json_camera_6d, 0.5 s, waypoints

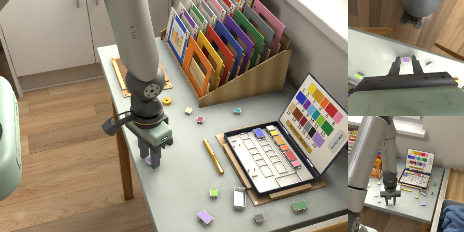R -55 96 946, 0 74 67, -64 -51 57, 30. Base. Camera 726, 0 -74 -67
{"arm": {"position": [-0.055, 0.096, 0.946], "rotation": [-0.766, 0.433, -0.475, -0.643, -0.515, 0.567], "gripper": 0.030}, "base": [0.000, 0.000, 0.000]}

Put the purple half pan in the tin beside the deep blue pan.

{"arm": {"position": [-0.055, 0.098, 0.948], "rotation": [-0.766, 0.434, -0.475, -0.643, -0.514, 0.567], "gripper": 0.016}, "base": [0.000, 0.000, 0.000]}
